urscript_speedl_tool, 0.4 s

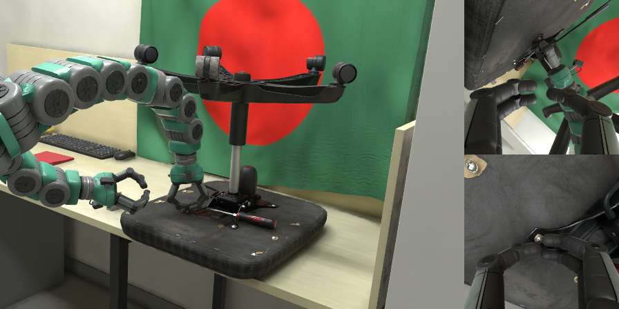R -86 515 1350, 10 99 9, 97 -12 21, 0, tips 0 -9 128, 12 9 130, -12 5 129. L -193 434 1261, 89 13 44, -27 -63 73, 12, tips 0 15 129, 12 -14 130, -12 -14 130. Camera 591, 2 25 97, 100 -7 0

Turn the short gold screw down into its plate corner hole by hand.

speedl(in_tool([0.005, -0.013, -0.001, -0.01, -0.01, 2.13]), a=5) # right
rq_move(255) # right
set_thumb([0.000, 0.004, -0.002]) # right
set_index([0.000, 0.000, 0.000]) # right
set_middle([0.000, -0.003, 0.000]) # right
speedl(in_tool([0.001, 0.001, 0.000, 0.00, 0.00, 0.00]), a=5) # left
rq_move(230) # left
set_thumb([0.000, 0.000, 0.000]) # left
set_index([0.000, 0.000, 0.000]) # left
set_middle([0.000, 0.000, 0.000]) # left
